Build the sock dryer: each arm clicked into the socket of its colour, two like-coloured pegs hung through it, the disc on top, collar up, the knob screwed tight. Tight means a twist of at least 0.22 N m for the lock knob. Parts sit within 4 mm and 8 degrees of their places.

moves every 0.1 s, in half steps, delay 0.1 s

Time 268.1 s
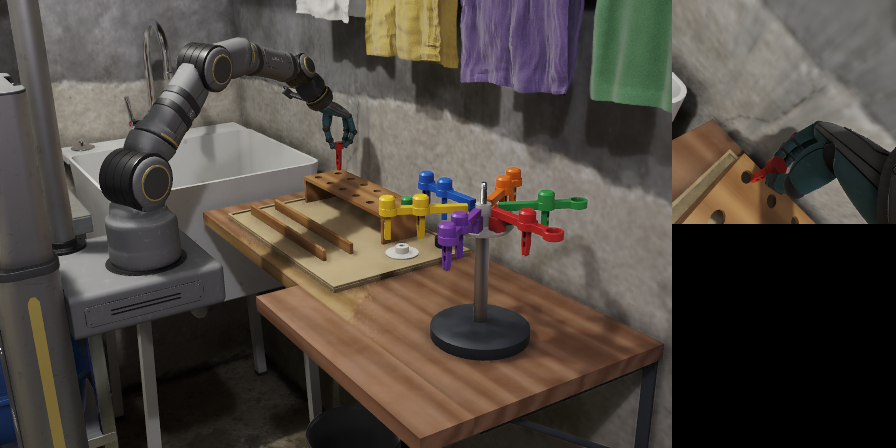C520 R498619715500600500587500550018t513524604i518555605m504554605e435560635

R525454390
R528462383t502515496
R528466383t502517495i499488496m500495498
R524470396t502519494i499487496m500494498
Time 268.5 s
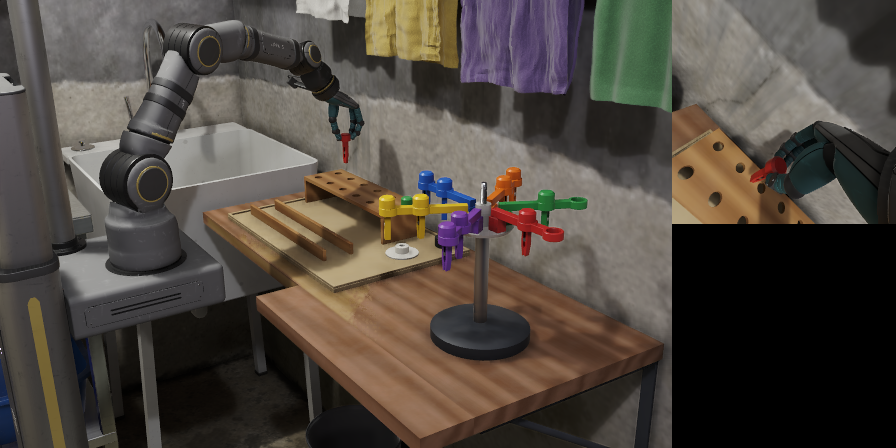C520 R502611696500600500587500550018t513524604i518555605m504554605e432550623

R519476418i499486495
R513484449
R507492475i500486495
hold
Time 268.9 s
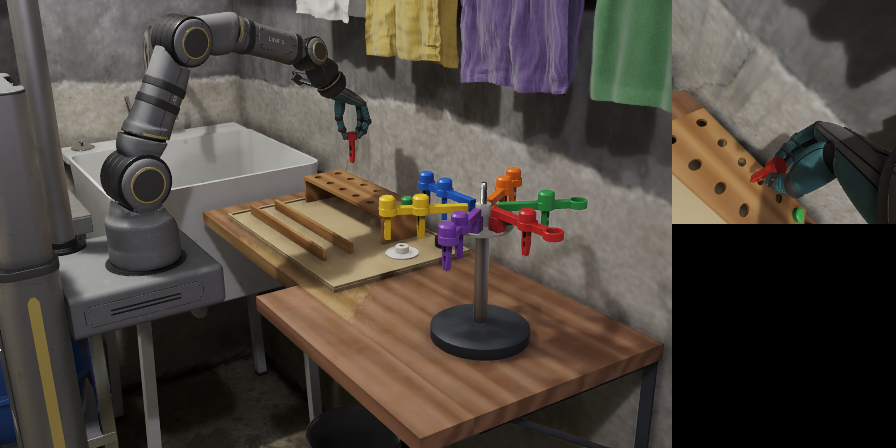C520 R505607683500600500587500550018t513524604i517555605m503554605e429545613

hold
R500500500
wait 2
R500500500
hold
